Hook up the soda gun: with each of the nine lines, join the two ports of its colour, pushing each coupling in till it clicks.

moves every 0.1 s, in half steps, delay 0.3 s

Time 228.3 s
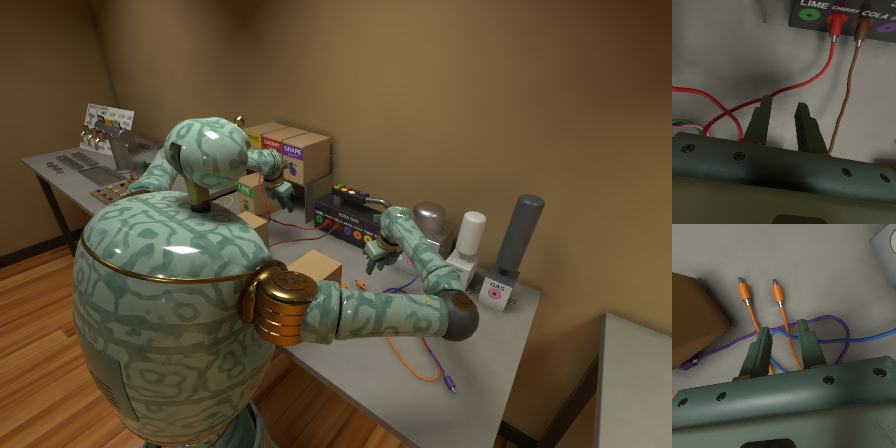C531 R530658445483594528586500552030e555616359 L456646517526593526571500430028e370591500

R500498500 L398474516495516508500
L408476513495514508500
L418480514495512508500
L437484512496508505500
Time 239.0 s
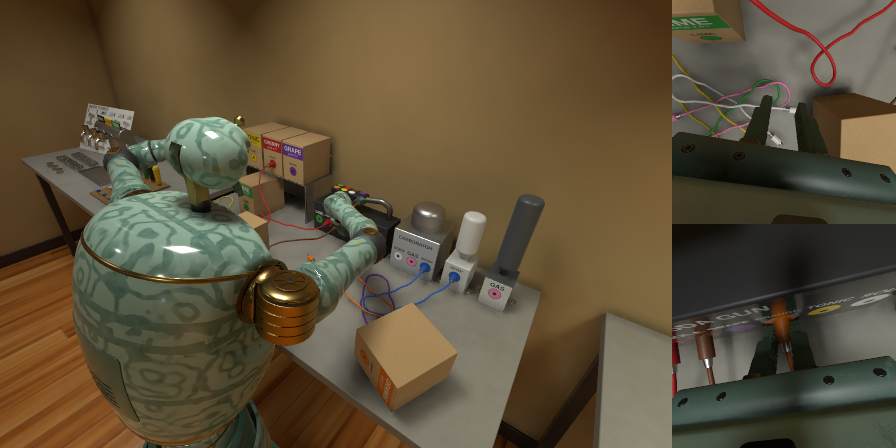C531 R521671509533584543579500439016e521617415 L414636525522597513554500416028e338596488

hold
R499498498
hold
hold
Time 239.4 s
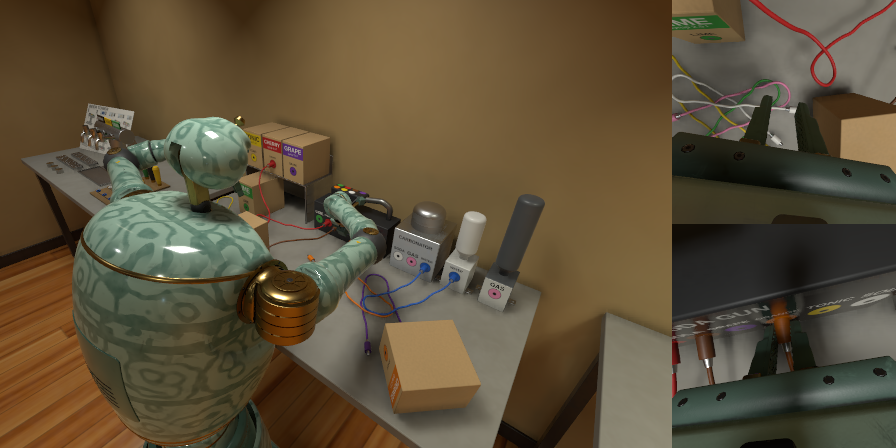C531 R521671509533584543579500439016e521617415 L414636524522597513554500416028e338596488

hold
R499498498500500500512
hold
R498500497
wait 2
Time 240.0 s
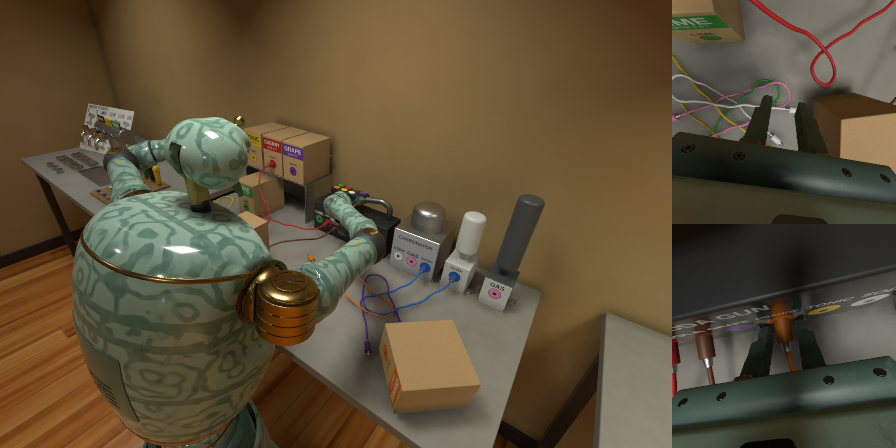C531 R521671509533584543579500439028e521617415 L414636524522597513554500416028e338596488

R497492495 L507498491500502500500
R495486491 L515498482499504498497
R491476485 L529496467498506497500
R481466476498500501500 L546494452498508497500
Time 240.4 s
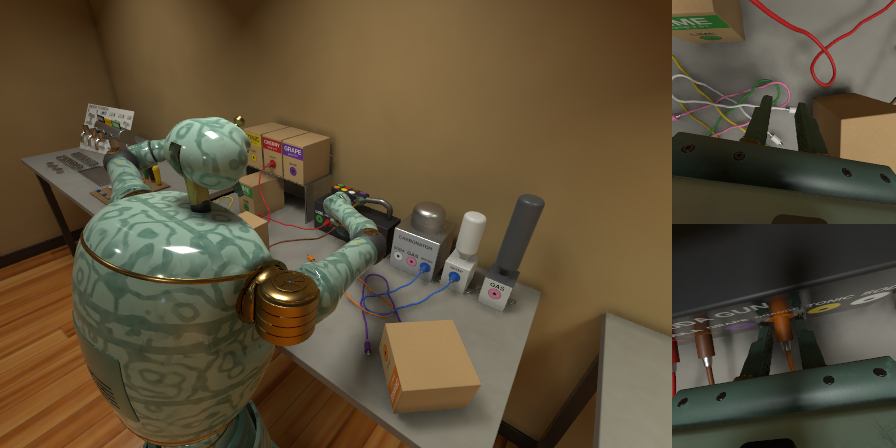C531 R521672509533584543579500439028e521617415 L414636524522597513554500416028e338596488

R473454462494500506500 L560494437498510497497
R466448450490502511500 L570492426497512495494
R474444441488506514500 L572492422497512495500
R485448432485512523493 L574492421497512495496
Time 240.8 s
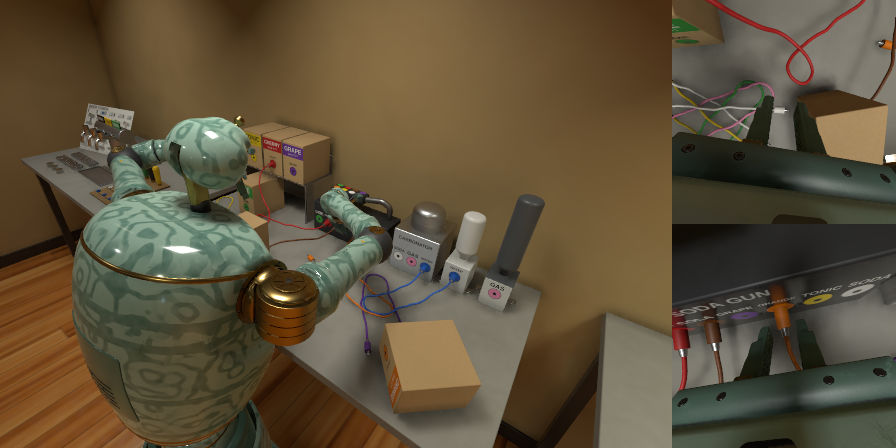C531 R518665504533585542579500439028e524615413 L422635516524596511549498413022e340595489

R508452428486520531500 L576492420497512495500e555472523
R532454428489526537494 L574492421494514494497
R549454427494530541500 L575492418494514494500
R558458429498532543495 L576492420495512496500
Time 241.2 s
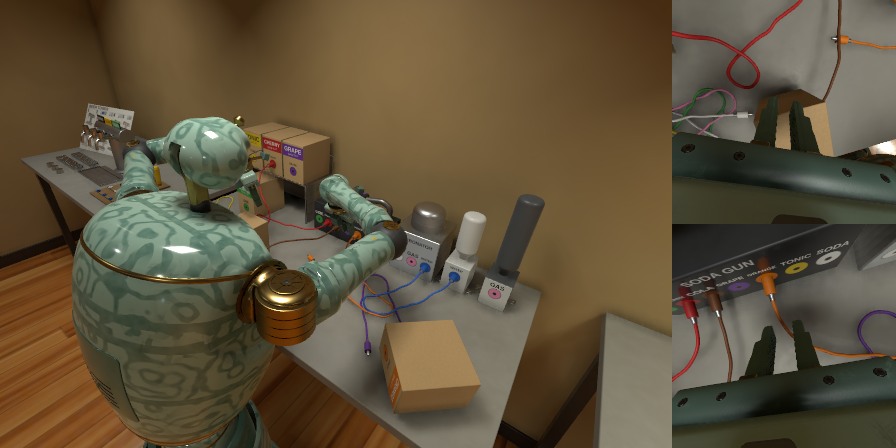C531 R513654491523592533575505434021e531608408 L438634499528596507541495409015e350592494

R561458431500532544500 L574492421497512495500
R562456433503530545497 L574492421496514493496
R562454436508528542500 L571492420494514494500
R562454436512528540495 L573492419495512496500
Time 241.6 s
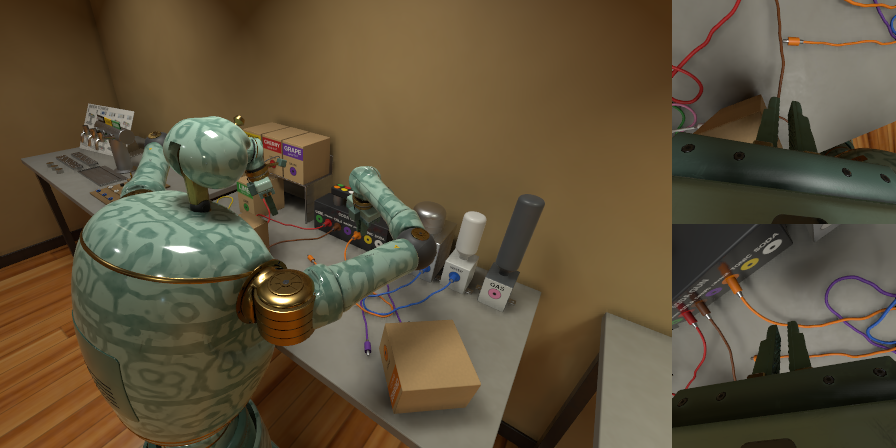C531 R524644476501596527554523419010e543603394 L454632482531595501532491406012e365586498

R558458440512524537500 L574492421497512495500
R549464450513518530500 L574490421496512493494
R536472467509514520500 L566492431494512494500
R523482480505508513500 L556494441495510496500
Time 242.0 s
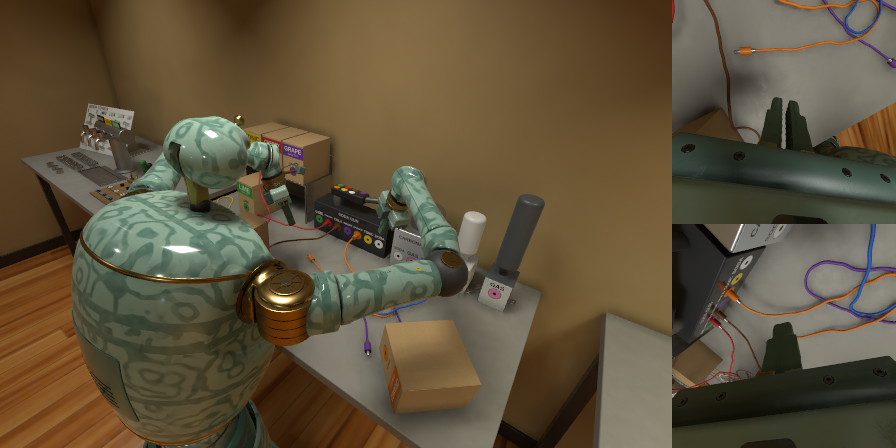C531 R538634462479591536526541413000e553603374 L470631464534594495523487403006e385582499

R512490488504504507500 L542494457498508497500
L527496470
L512496486499502498500
L502498496
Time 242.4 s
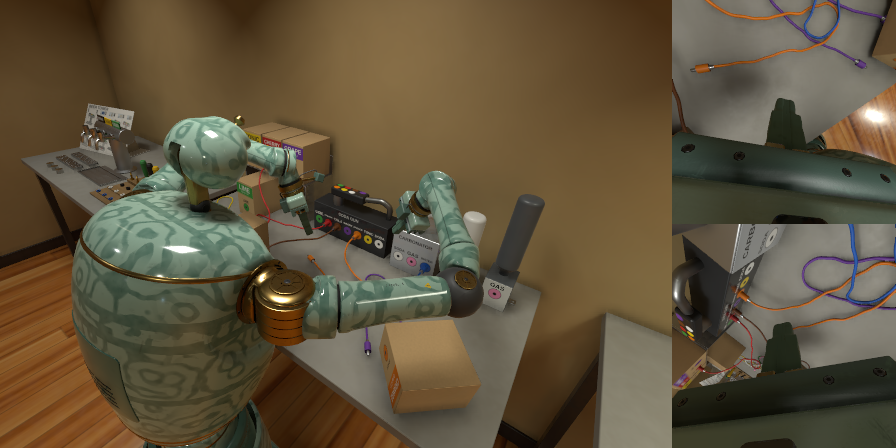C531 R545629455470584545512550414000e556604362 L484630449535593489514483402000e403580496

hold
hold
hold
B499498500
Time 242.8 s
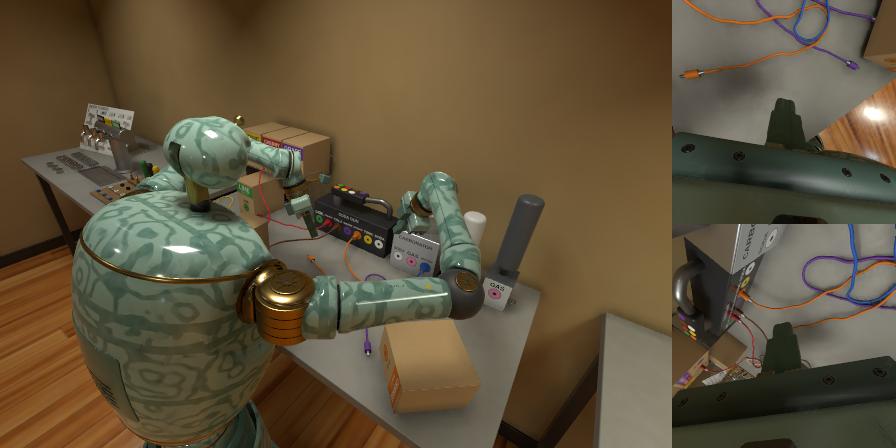C531 R546629455470584545512550414000e556604361 L486629447536593488512483402000e408580494

B497494500
B494488500
B491483500
B488478500
B485473500
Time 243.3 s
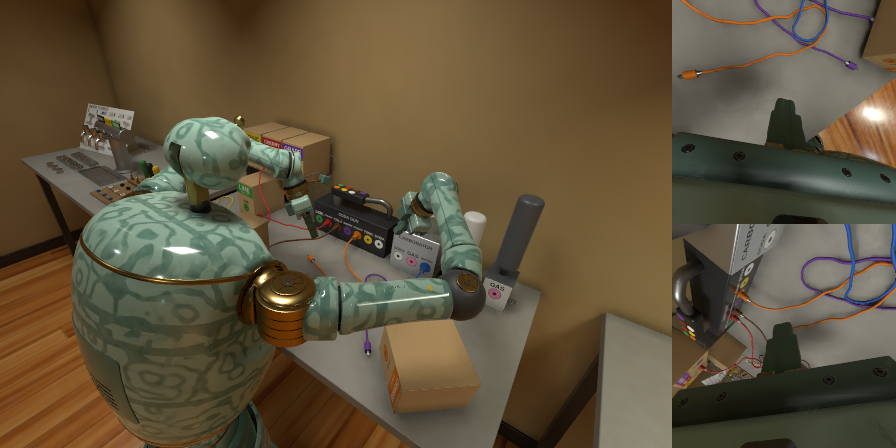C531 R546629454470584545512550414000e557604360 L487629445536593488512483402000e408580493

B483468501
B482465501
B480462500
B478459500
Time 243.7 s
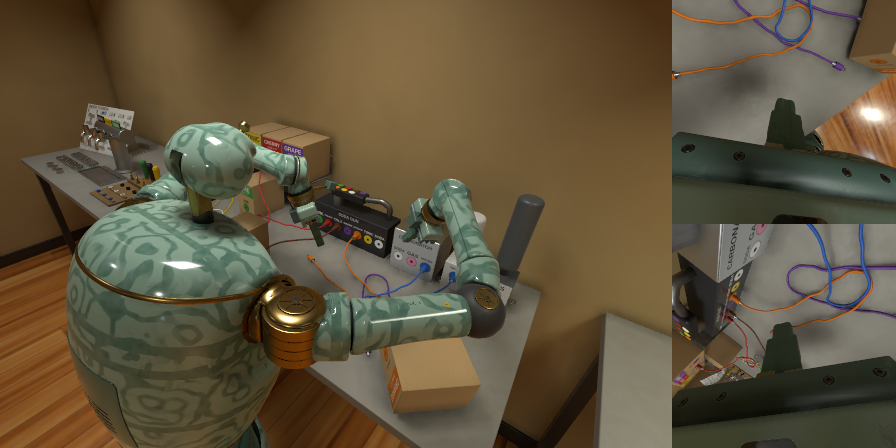C531 R551629442470584545512550414000e561604350 L492629434536593488512483402000e412580483

B477456500
B475454500
B475453500
B475453500
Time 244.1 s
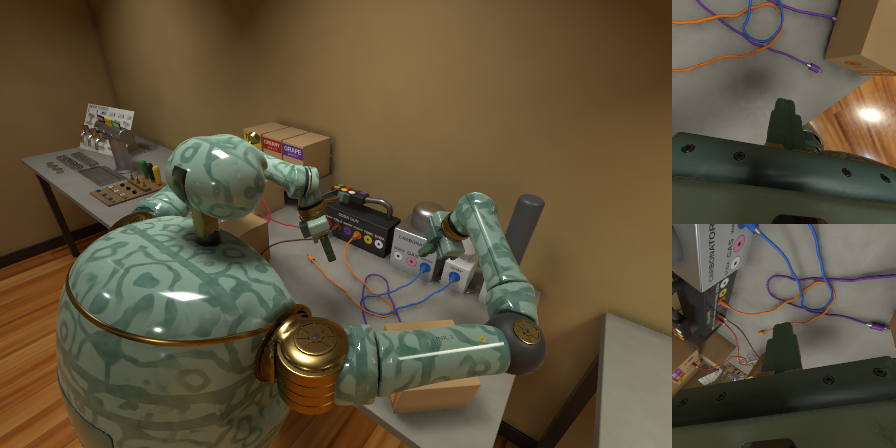C531 R559629425470584545512550414000e569604333 L500629417536593488513483402000e420580466

B475453500
B475454501
B476454501
B477456500
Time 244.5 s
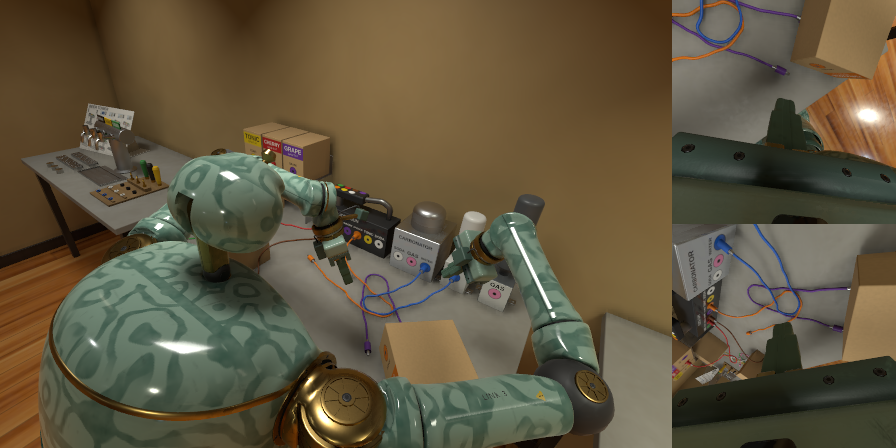C531 R569629403470584545512550414000e578604312 L510629395536593488513483402000e430580445

B478459500
B480463500
B482466500
B484469500
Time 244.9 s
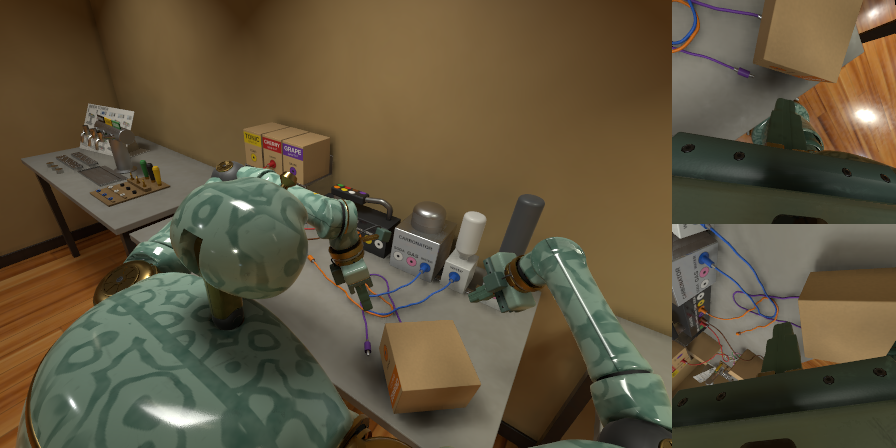C531 R578629383469584545512550414000e588604291 L519629375536593489513483402000e439580424

B486474500
B488478500
B491484500
B494489500
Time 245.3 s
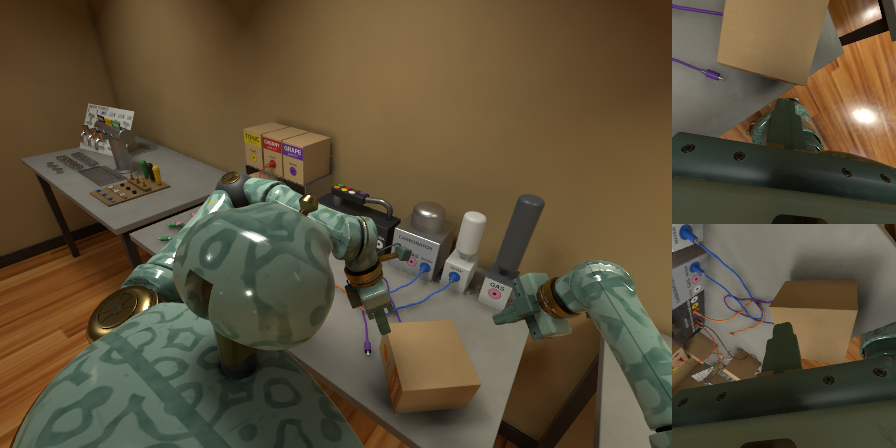C531 R585629368469584545512550414000e595604276 L526629360536593489513483402000e446580409

B497494500
hold
hold
hold
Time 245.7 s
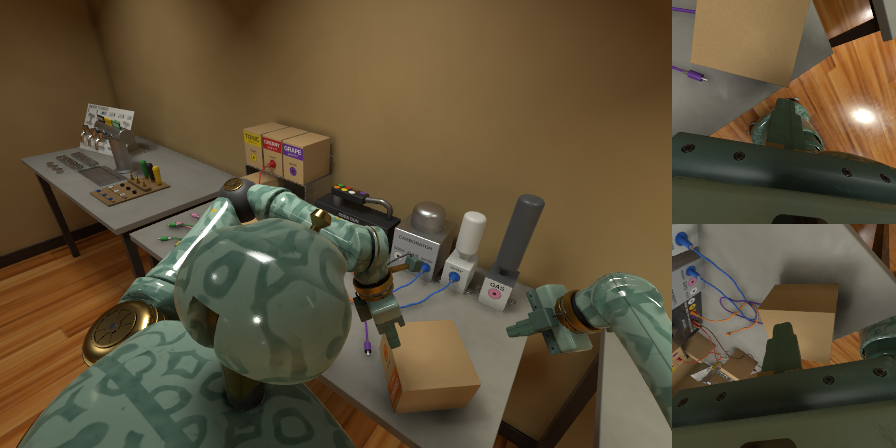C531 R588629361469584545512550414000e599604268 L529629353536593489513483402000e450580401

hold
hold
R497508499 L497510499
R495522499 L498522501
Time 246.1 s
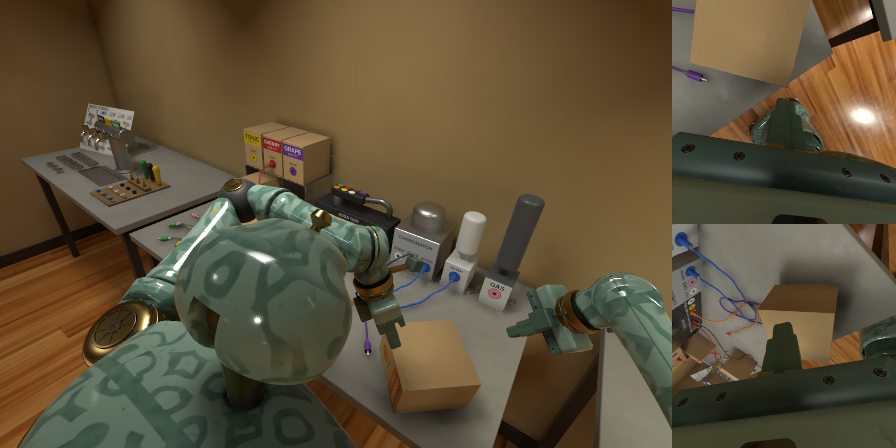C531 R588629361469584545512550414000e599604267 L529629353536593488513483402000e450580400

R492542498500502500500 L497540502500502500500
R487558498 L497558502
R485572498500502500500 L495574503500502500500
R485582498500504500500 L493584504500504500500
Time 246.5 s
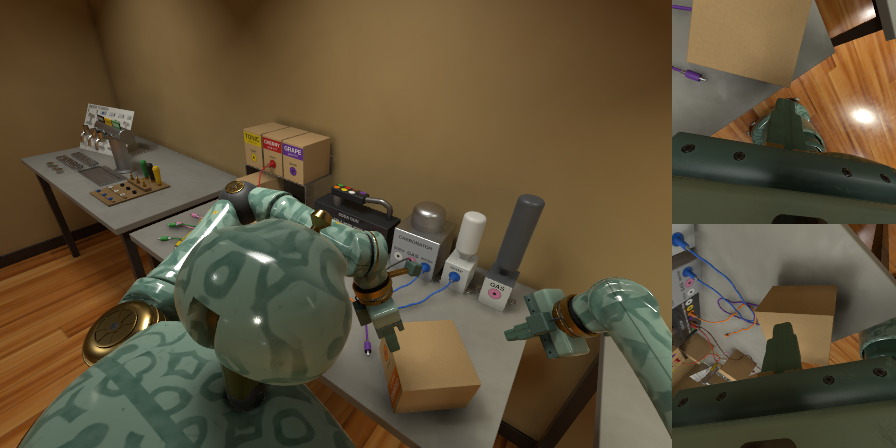C531 R587633361470584545512550414000e599606267 L529633353536593488513483402000e450581401

R482584497500504500500 L495586503
R482578497 L498578504500502500500
R484568496500502500500 L499568503
R485560498 L504558502
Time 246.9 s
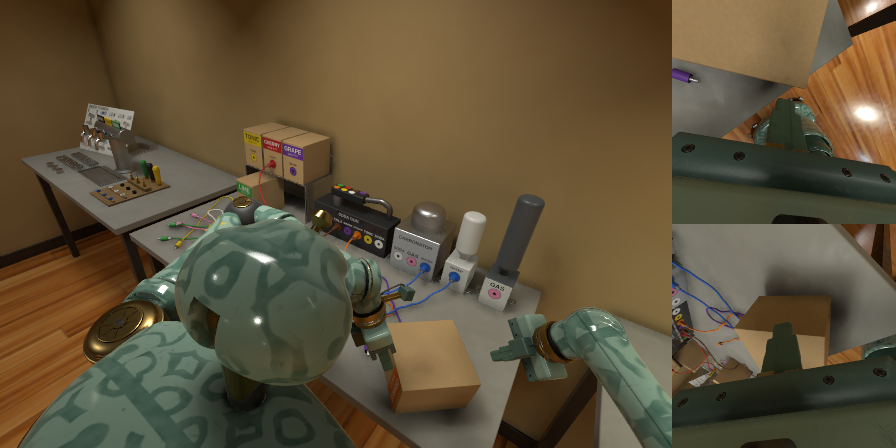C531 R584649361471584546510550414000e599613264 L528650354535593487510483402000e450592403

R487544498 L507542500502502499500
R487530498 L507532500
R492520498 L505520501
R495510499 L504510500
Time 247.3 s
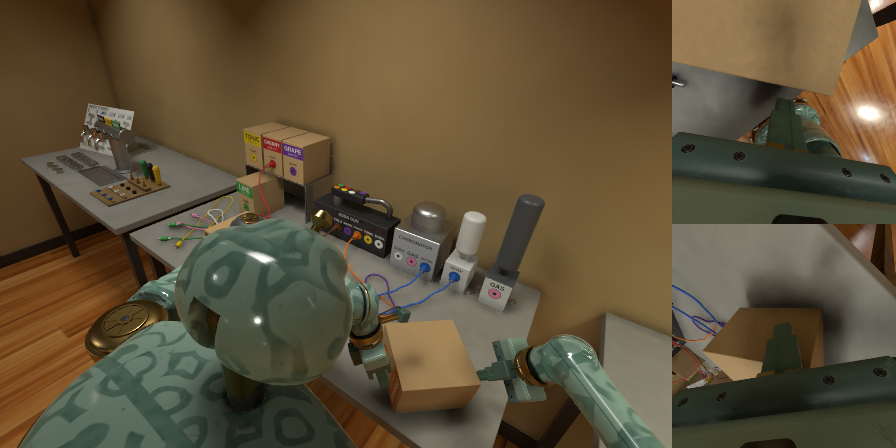C531 R581664361471584546508550414000e598620263 L529664355535593487510483402000e451602404

R497504499 L502504499
R499500498
hold
hold
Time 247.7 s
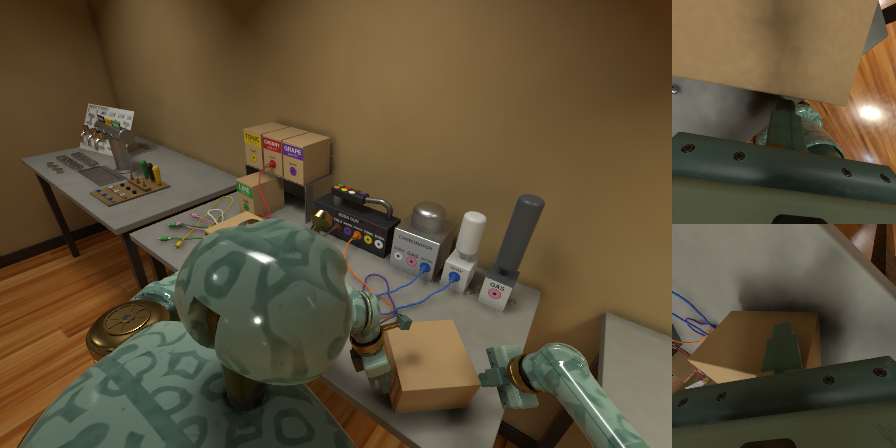C531 R579668360471584546508550414000e597622262 L530668355535593487509483402000e453606403

R497500499
R493500500 L504498500
R488498500 L510498501
R486498499 L513500499
R486498499 L513500499
R483500499 L513498499
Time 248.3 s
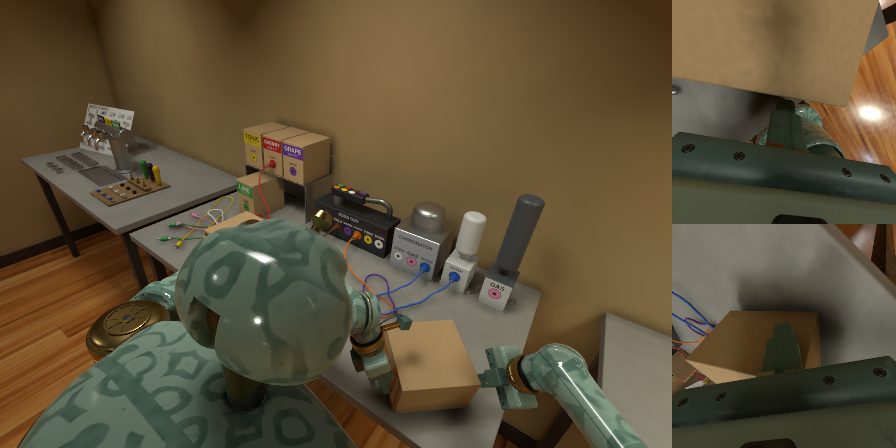C531 R579668360471584546508550414000e597623262 L530668355535593487509483402000e453606403

R481500500 L515496502
R479500501 L516496504
hold
R478502499 L518496503
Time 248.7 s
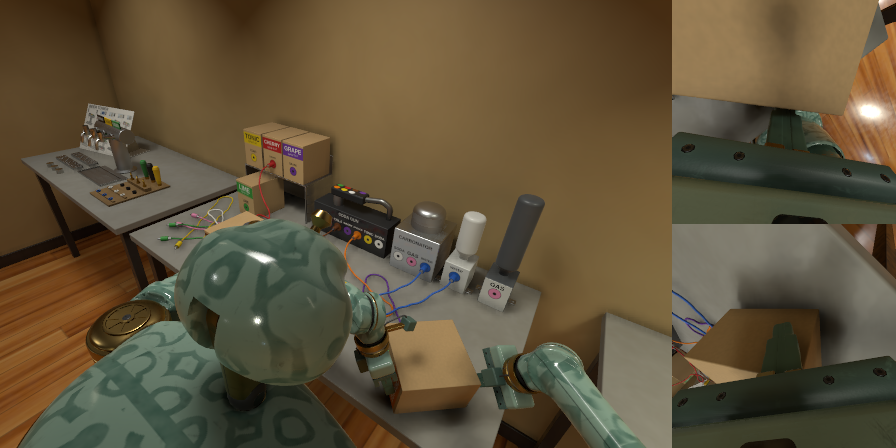C531 R578668360473584547508550414000e597622262 L532669355534593487509483402000e455606402

L518496503500498493500
L518496503
hold
hold
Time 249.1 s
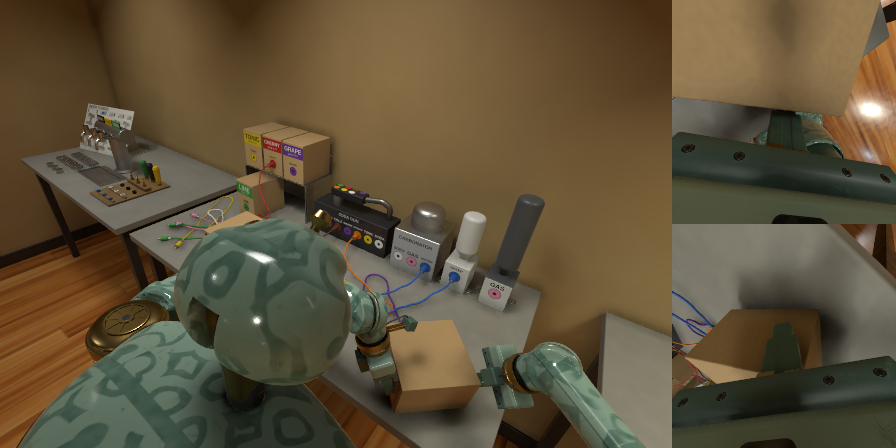C531 R578668360474585547508550414000e597622262 L532669355532594487509483402000e455606402

R478498502 L519492505
R477492504 L518486508
R475484505 L518480510
R476480507 L518474510
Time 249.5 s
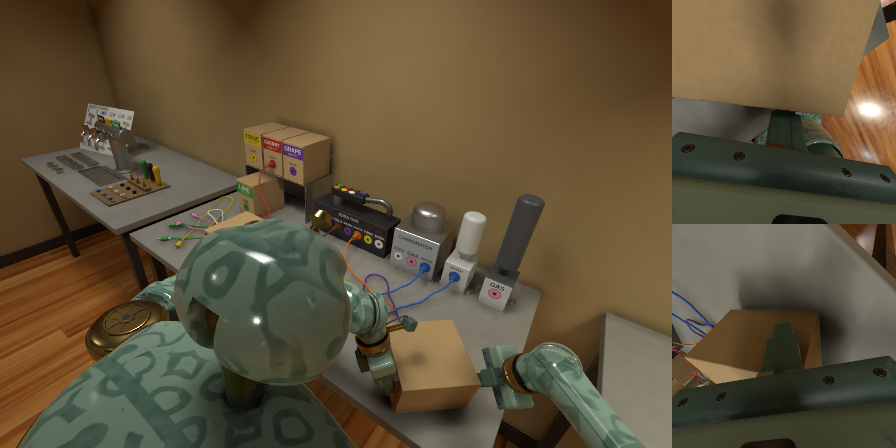C531 R578668360474585547508550414000e597622262 L532669355533594486509482402000e455606402

R476478510 L517472513
R477476512 L516470516
R476474514 L517470520
R475472517 L516468523
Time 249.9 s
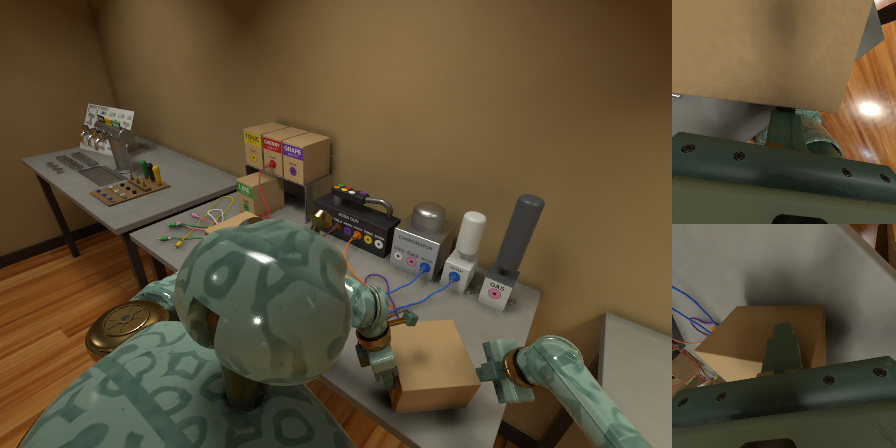C531 R578664362475585547508550414000e597621263 L532665356532594486509482402000e455604402

R475472520 L516464523
R477472523 L515464526
R476472526 L516466530
R475470529 L515468533
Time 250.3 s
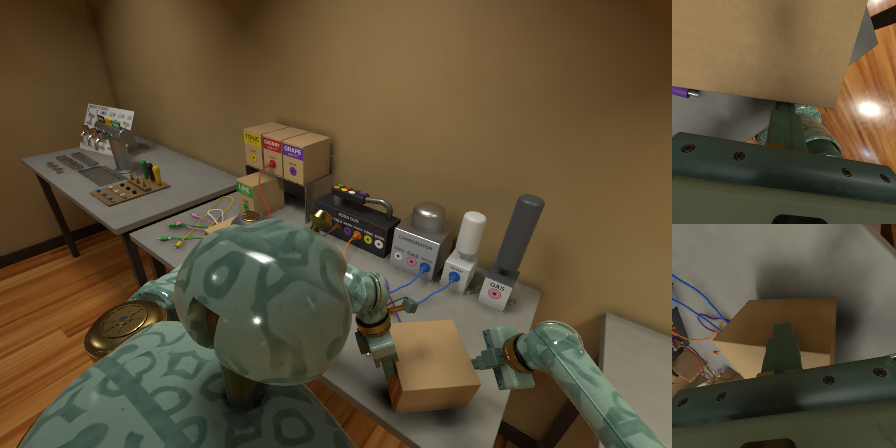C531 R577658365474585547508550414000e598619267 L531659359532594486509482402000e452601403

R474472531 L514468536
R476468538 L513468538
R473462541 L510464541
R470458539 L508460537
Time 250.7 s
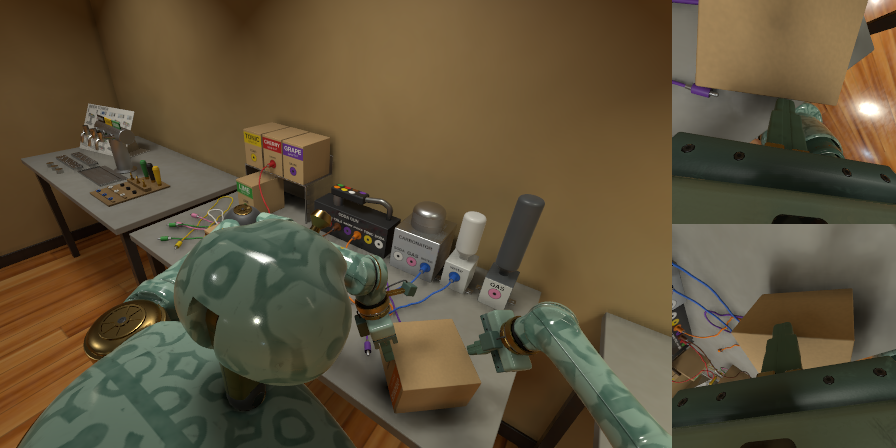C531 R577653370474585546508549413000e597616272 L531653365532594486509482402000e449597404

R468460535504498507500 L507462535
R489480537 L497482539
R489488541 L502488543
R486488539 L507488540
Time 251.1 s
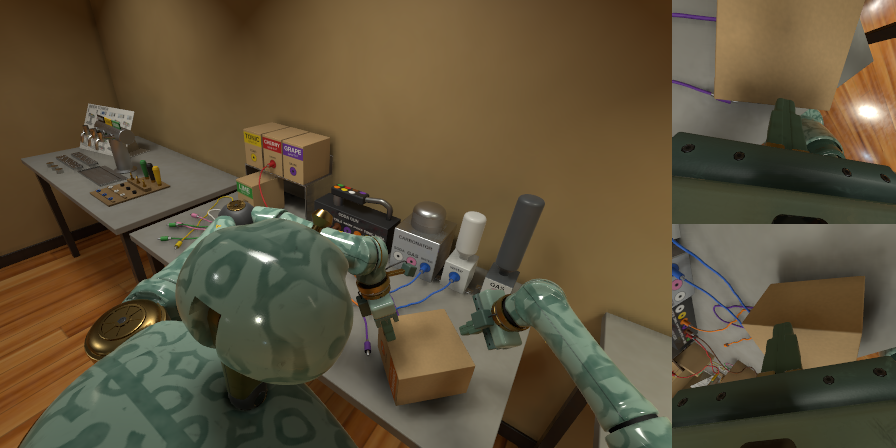C531 R573647379472584546509550414000e595613281 L532647373535593487509483402000e446595405

R482486536 L507486535
R483486534 L506486534
R483486531 L508488533
R483486531 L509490532
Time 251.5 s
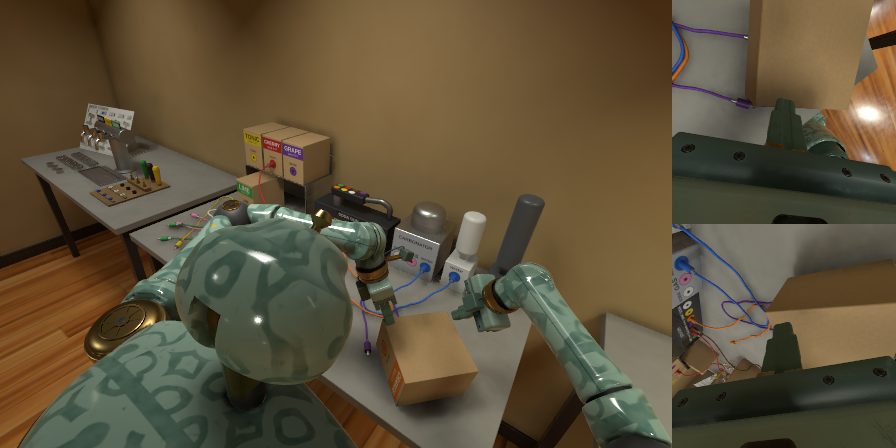C531 R571644387471584546508550414000e592611290 L533644382536592487509482402000e443595406

R484488528 L509492527
R484492524 L510492524
R483494519 L511494522
R484496516 L510496517
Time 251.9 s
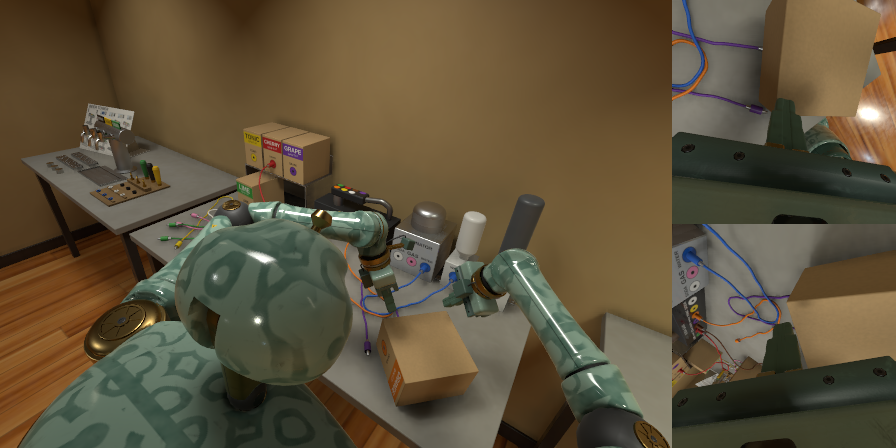C531 R567641395471584546508550414000e588609297 L535642390536592487509482402000e444595405

R488496512 L507498512
hold
hold
R499498498
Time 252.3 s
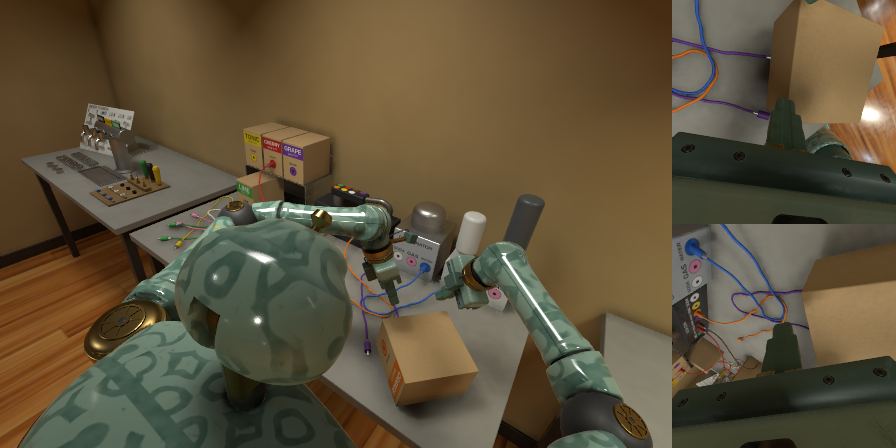C531 R564641399471584546508550414000e585608302 L537641394536592487509482402000e446596405

hold
R501498497 L499498494
R506500490 L495498484500498500500
R514500476500498500500 L492500470
R524502462500496500500 L487502454500496500500
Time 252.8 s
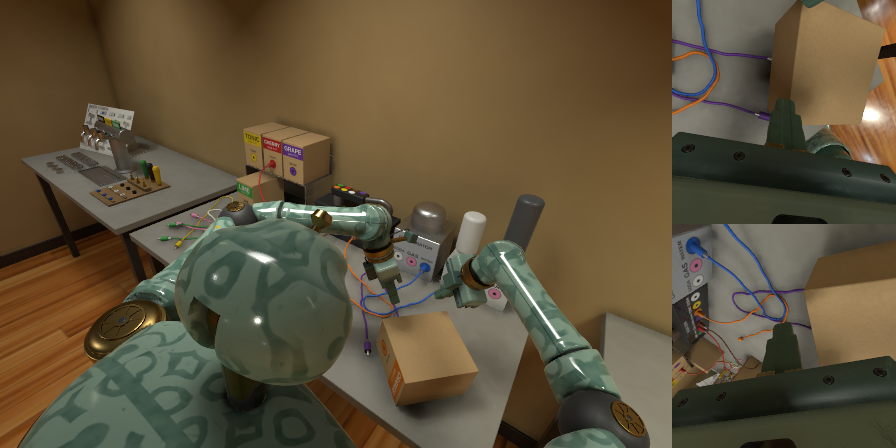C531 R563641399471584546508550414000e584608303 L538641394536592487509482402000e446596405

R533504450500494500500 L480504440500494500500
R539506440500494500500 L476504428500494500500
R543506435500494500500 L475504422501494502500
R545506434500494500500 L475506419501494502500
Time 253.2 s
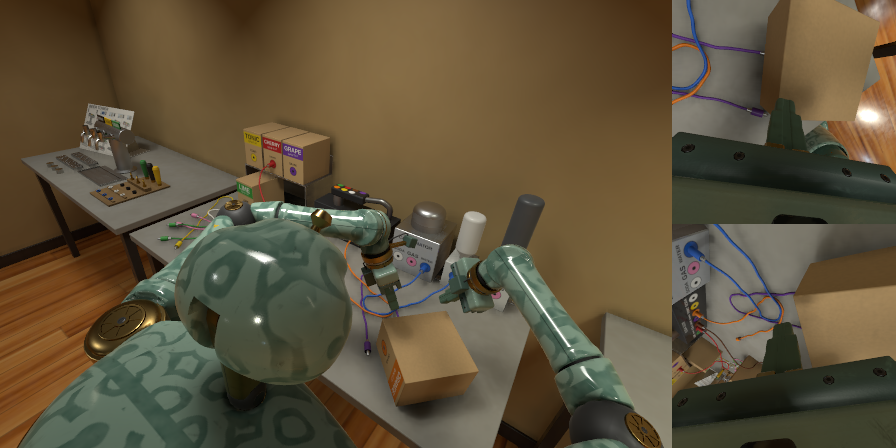C531 R567641395471584546509550414000e587609298 L536641388536592488511483402000e445595405

R541506436498494501500 L477506423500496500500
R535506445498494501500 L479506433498496501500
R528504460 L485504451498496501500
R517502474500498500500 L490500467
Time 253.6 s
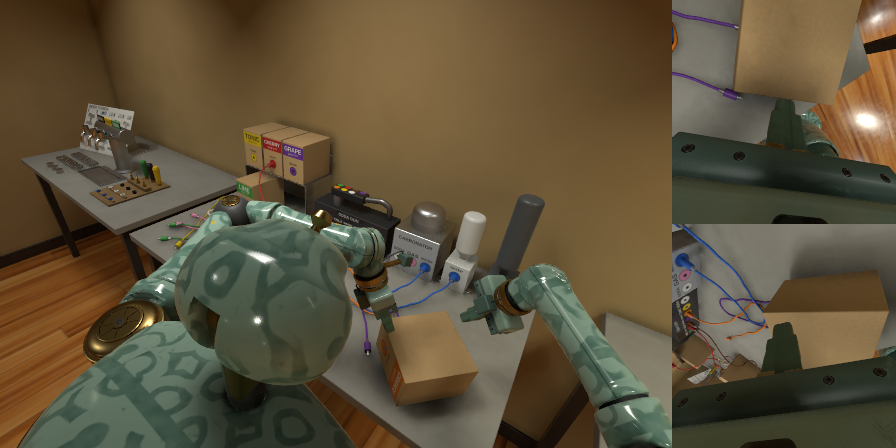C531 R576642381469584545513551415000e594611285 L531643372536593490516484403000e444592405

R510500485 L493500481
hold
L499500498500500500500
hold
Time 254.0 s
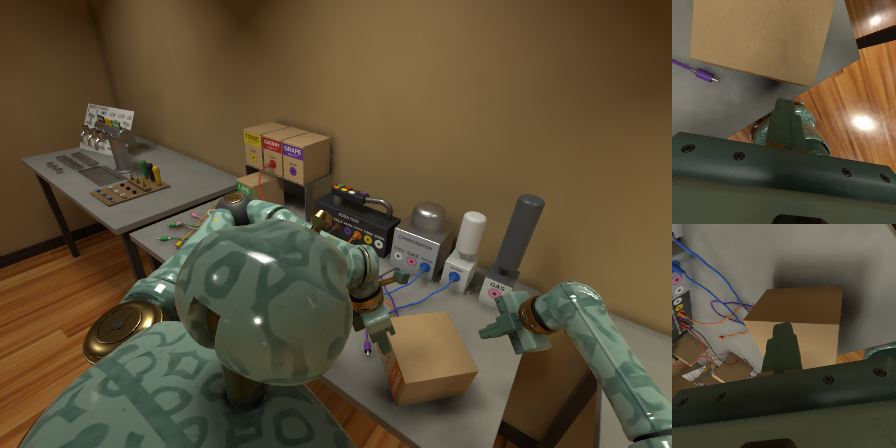C531 R582644372468584544516551415000e596612277 L527644361536593491519483403000e446589404

R499498498
R499504498 L499504498
R497512499500498500500 L500512500
R497528499 L501526502
R496544500 L504544502
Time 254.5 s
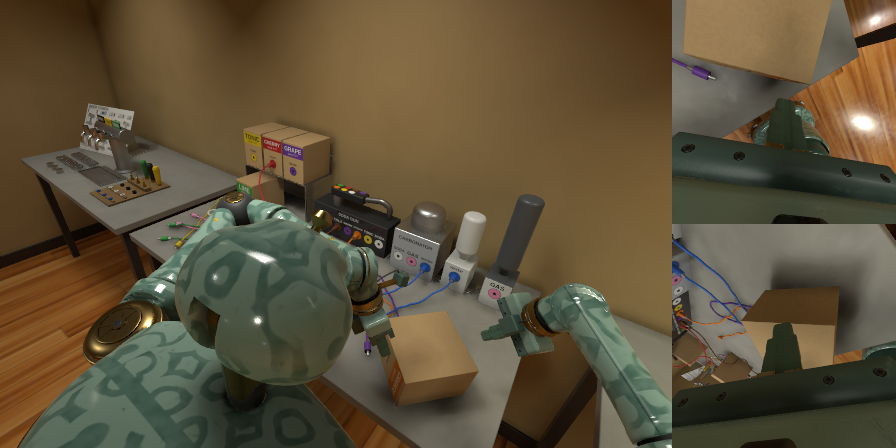C531 R583644371468584544516550415000e597612276 L527644360536593491519483403000e446589404

R495558499 L505556501
R493564500498500501500 L508564502
R492564498 L508564502
R489556497 L508554502
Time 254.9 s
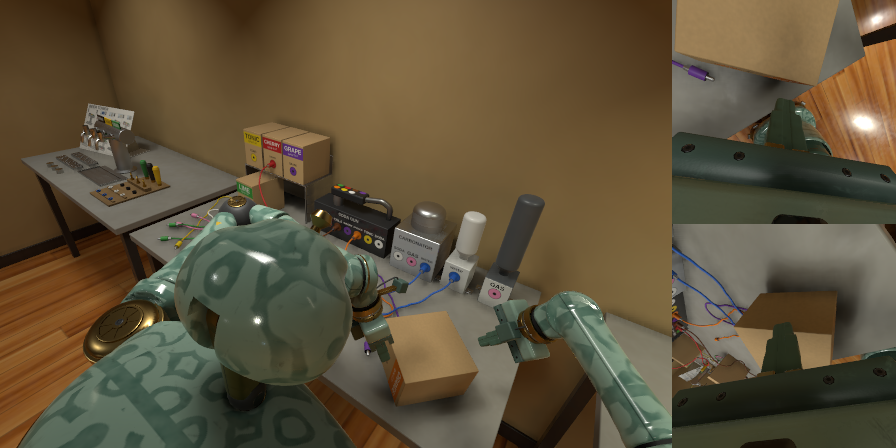C531 R582650371467584543516550415000e596615276 L527650360536593491519483403000e447593404

R489544497 L508544502
R489530497 L507532500
R492522498 L507522500
R495514499 L504512500
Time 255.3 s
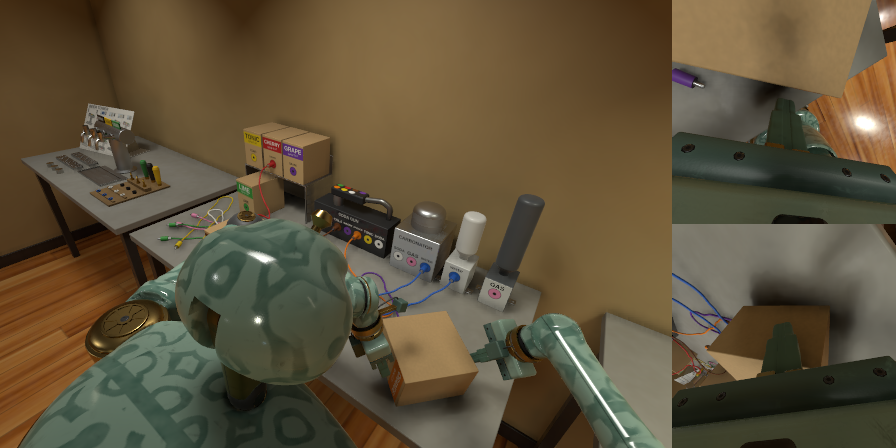C531 R580664371467584543516550415000e595622275 L530664361536593491519483403000e450602404

R496506498 L502506499
L500502500
R499500498
hold
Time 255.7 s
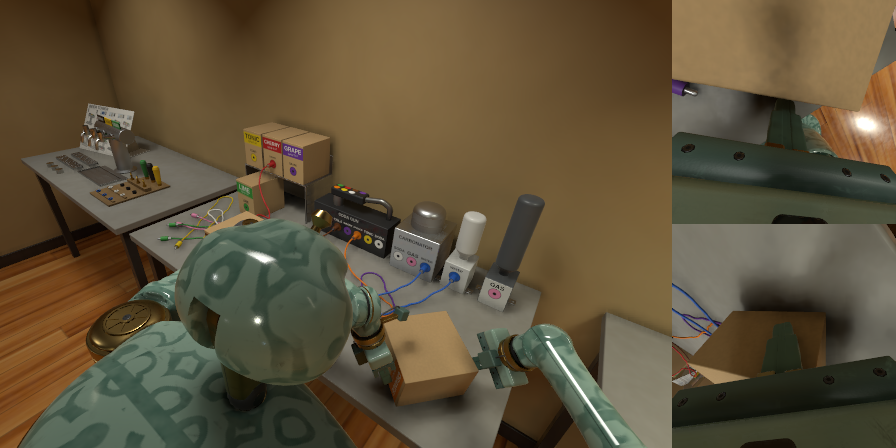C531 R579669371467584543516550415000e594625275 L531669361536593491519483403000e451606404

hold
R497500499 L502498499
R492500498 L509498499
R486498496 L512498500
R482498497 L512500500
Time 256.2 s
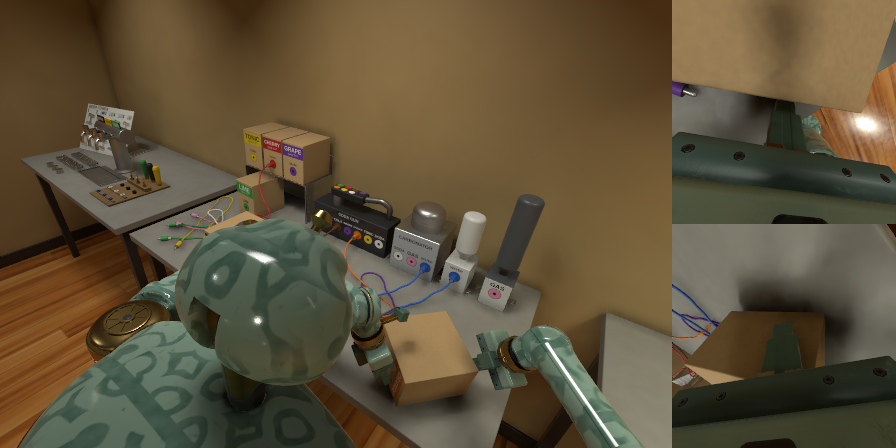C531 R579670371467584543516550415000e594625275 L531670362536593491519483403000e451607404

R477498500500498500500 L515498502
R474498499 L516496504
R471500498 L519494505
hold
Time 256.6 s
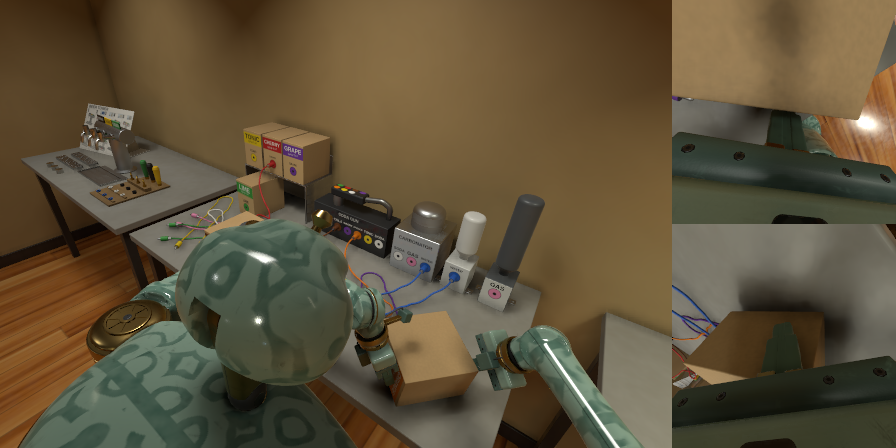C531 R578669370469585543516550415000e595625274 L533670361535593490519483403000e453607403

R469502499 L520494507
R468502498
R468500498 L521492508
R468496498 L523490507
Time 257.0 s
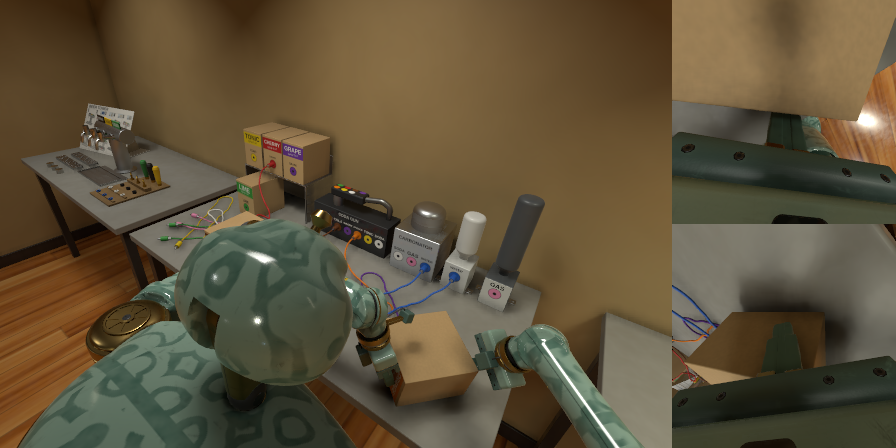C531 R578669370471585544516550415000e595625274 L533670361533594489519483403000e454606403

R467492499 L523486507
R468492500 L523482507
R467490499 L523478507
R468490498 L523480507
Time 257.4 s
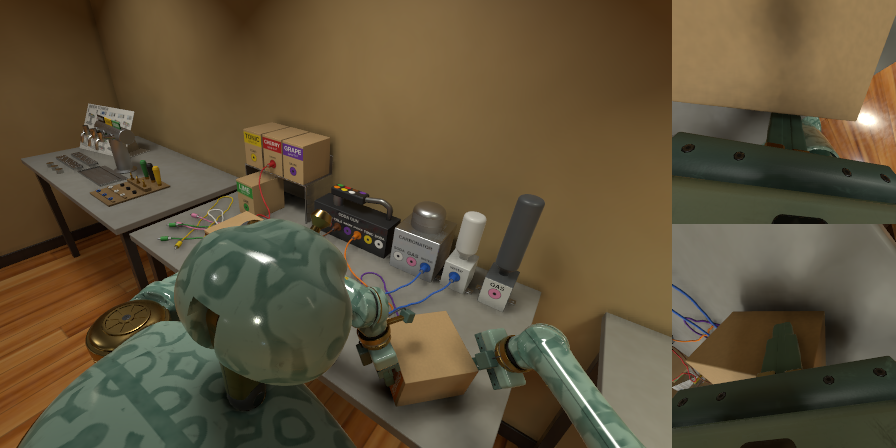C531 R578668370472585544516550415000e595624273 L533670361532594489518483403000e454606403

R467486499 L523482507
R467490499 L521482508
R467492499 L521484508
R467492499 L523482507
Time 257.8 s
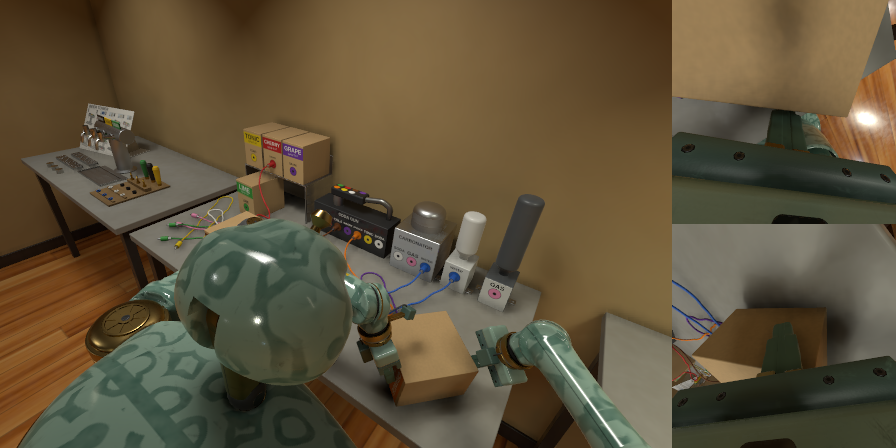C531 R578666370472585544516549415000e595623274 L533667361532594489518483403000e454604403

L523486507503498489500
hold
R468502500
hold
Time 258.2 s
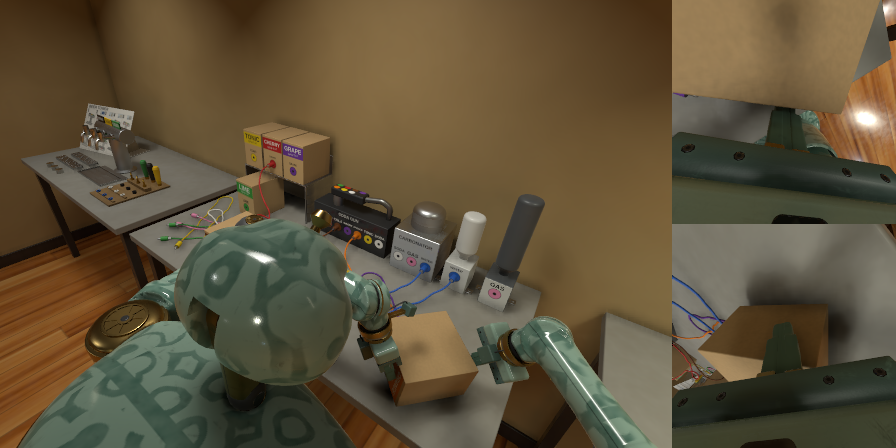C531 R578664370472585544516550415000e595622274 L533665361532594489518483403000e454603403

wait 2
R468498498 L521490508
R468494498 L521486508
R469492499 L521484508
R468492500 L520486507
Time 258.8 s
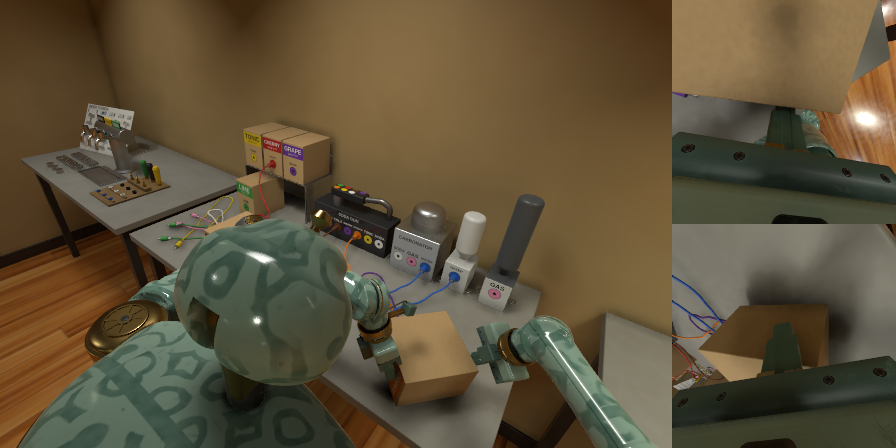C531 R578664370472585544516549415000e595622274 L533665361532594489518482403000e454603403

R469492499 L522486506
R469492499 L520486507
L521488508
hold
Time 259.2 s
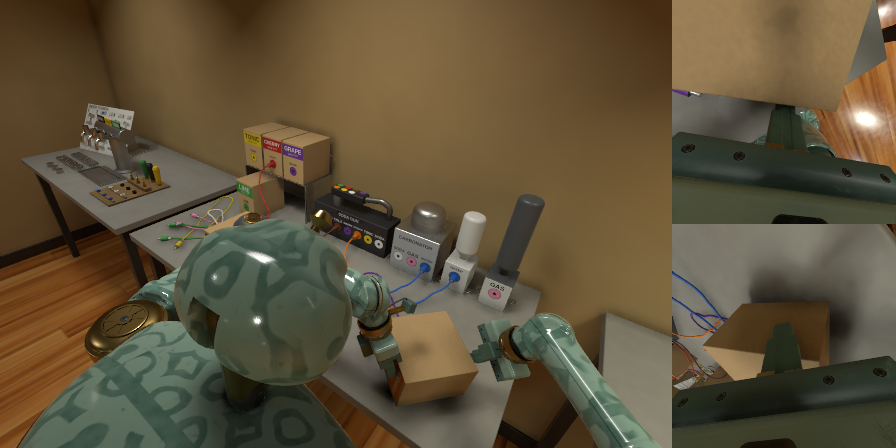C531 R578662370472585544516549415000e596621274 L533663361533594489518483403000e453602403

hold
R474500499 L516492504
R479496501 L509488504
R489482502 L501478502
R499466503 L491464501
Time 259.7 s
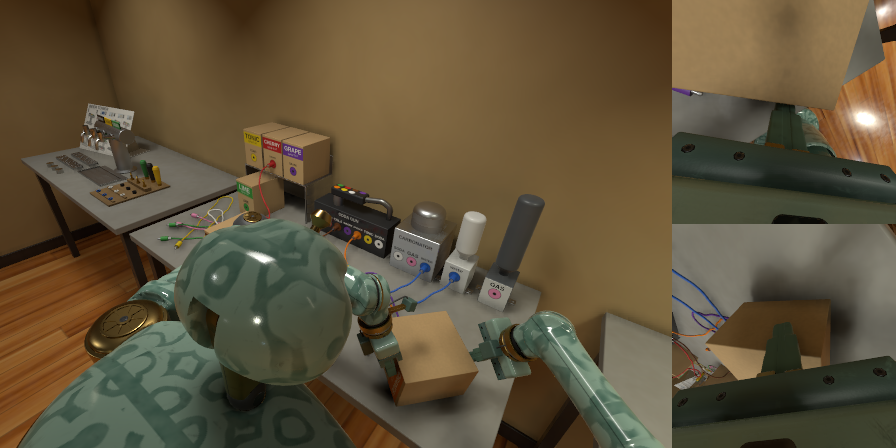C531 R578661371471585544516549415000e596621274 L533662361533594489518483403000e453601403

R509448504499496503500 L484448496502500496500
R515436502500494500510 L481436495502506499510
R514438496501488495508 L486436496506516503500
R509450492503482489511 L492446498513526506520
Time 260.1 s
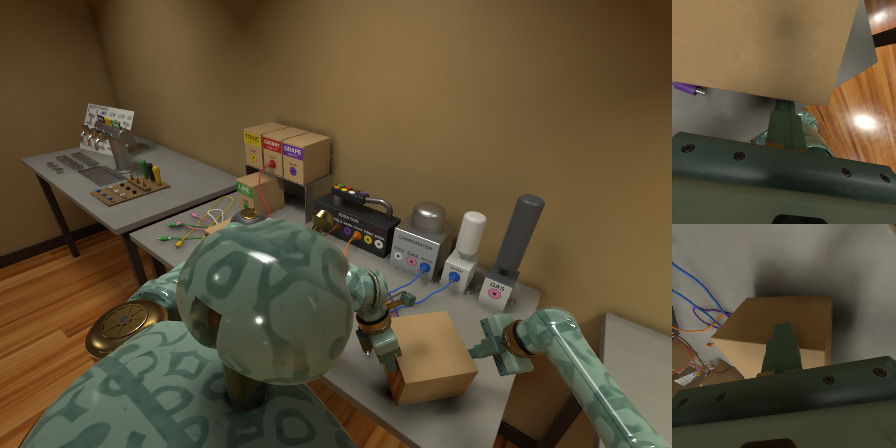C531 R578657371468584543516550415000e596619275 L532658361536593490518483403000e451598404

R505468488507472484500 L496464498523538507500
R502486485511462479519 L502478499528548509516
R499496482513458478500 L504488500533554508500
R498500480515458477512 L507492500535556505516
